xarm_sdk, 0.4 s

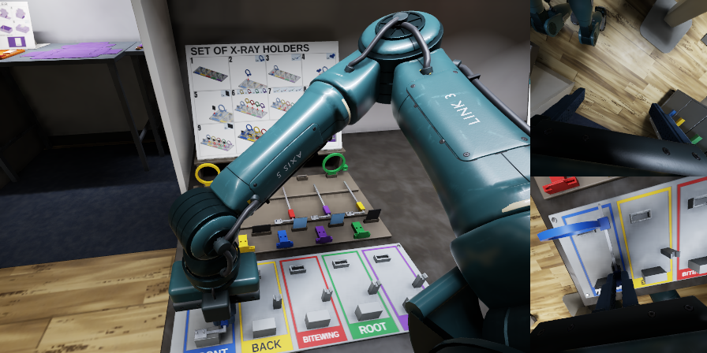R 301 -77 49, -1 0 -100, -35 -94 0, 11. L 284 379 242, 0 0 -100, 0 100 0, 110. Base. Head -29 37. Camera 105 -42 463, 70 -39 -60, -48 -87 0
right.set_servo_cartesian([301.4, -76.9, 48.8, 179.9, 0.4, -20.5])
right.set_gripper_position(84)
left.set_servo_cartesian([284.3, 378.8, 242.4, -180.0, 0.1, -179.9])
left.set_gripper_position(850)
base.move(0.0, 0.0, 0.0)
head.move(-29.0, 37.1)

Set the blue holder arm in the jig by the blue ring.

right.set_servo_cartesian([301.7, -77.0, 48.8, 180.0, 0.3, -20.5])
right.set_gripper_position(184)
left.set_servo_cartesian([284.5, 378.9, 242.3, -180.0, 0.0, -179.9])
head.move(-28.9, 37.1)
